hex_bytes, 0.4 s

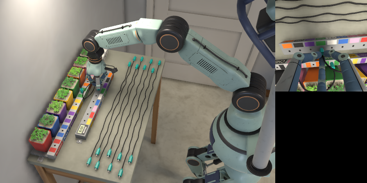R -190 987 937, -3 100 -2, -75 -3 -66, 9, tips 0 -7 141, 11 10 145, -11 10 145. Base. Camera 1909, 0 74 67, 100 0 0

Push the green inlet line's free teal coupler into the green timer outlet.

8007FF7FA800800800DC780079F83B8217EE80C7E77F5808800800800
